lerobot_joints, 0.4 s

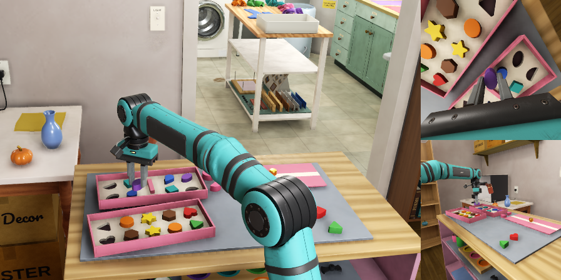R joints -36 20 73 0 87 56, 713 465 94, 0 0 -100, 36 93 0, 27. Base. Camera -559 338 852, 90 -5 -44, -4 -100 4
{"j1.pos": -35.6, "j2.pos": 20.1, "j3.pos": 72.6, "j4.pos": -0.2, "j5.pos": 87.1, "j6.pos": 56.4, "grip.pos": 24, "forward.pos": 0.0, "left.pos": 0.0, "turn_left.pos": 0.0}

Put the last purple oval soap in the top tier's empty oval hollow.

{"j1.pos": -38.8, "j2.pos": 26.3, "j3.pos": 65.0, "j4.pos": -0.1, "j5.pos": 88.2, "j6.pos": 68.1, "grip.pos": 16, "forward.pos": -0.2, "left.pos": 0.0, "turn_left.pos": 0.0}
